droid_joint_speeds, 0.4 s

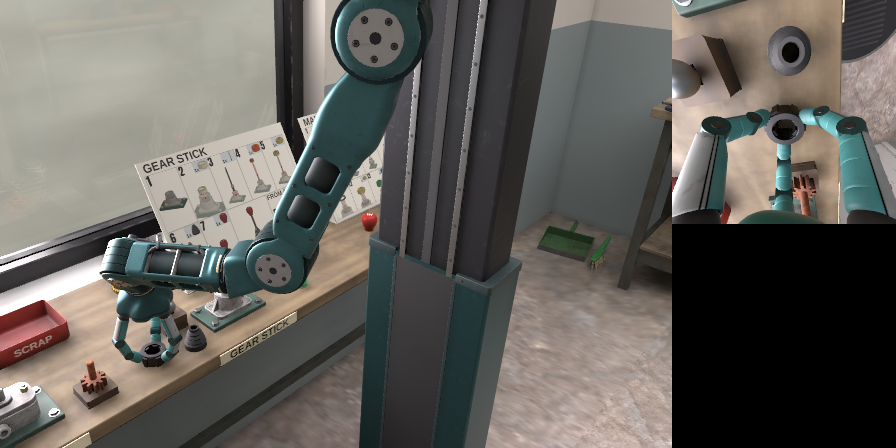R joints 62 16 70 -39 -75 -102, 213 -391 24, 0 0 -100, 69 72 0, 40, tips 0 -27 152, 25 15 152, -24 14 152. Torso joints 792. Base. Camera 644 419 739, -67 -58 -46, -66 75 2

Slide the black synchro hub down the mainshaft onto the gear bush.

[0.11, -0.17, 0.83, 0.02, -0.63, -0.28, 0.83, 0.000, 0.000, 0.000, 0.000, 0.000, 0.000, 0.000, 0.000, 0.000, 0.000, 0.000, 0.000, 0.000]
